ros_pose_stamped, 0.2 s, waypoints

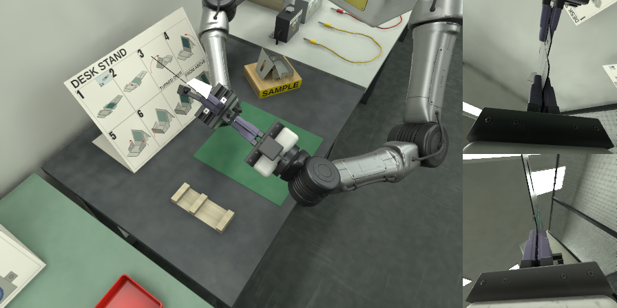R 612 158 293, 44 39 81, 84 15 -53, 1. L 609 266 320, 33 -91 26, 84 15 -53, 1. Camera 842 590 779, -32 -49 -81, -83 55 0
right_pose: {position: {x: 0.6121, y: 0.1576, z: 0.2929}, orientation: {x: -0.304, y: 0.058, z: -0.577, w: 0.756}}
right_gripper: {position: 0.0014}
left_pose: {position: {x: 0.6093, y: 0.2656, z: 0.3196}, orientation: {x: 0.192, y: 0.576, z: -0.623, w: 0.493}}
left_gripper: {position: 0.0008}

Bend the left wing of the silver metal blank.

right_pose: {position: {x: 0.6121, y: 0.1575, z: 0.2929}, orientation: {x: -0.306, y: 0.060, z: -0.576, w: 0.756}}
right_gripper: {position: 0.0000}
left_pose: {position: {x: 0.6093, y: 0.2655, z: 0.3200}, orientation: {x: 0.192, y: 0.575, z: -0.623, w: 0.494}}
left_gripper: {position: 0.0000}
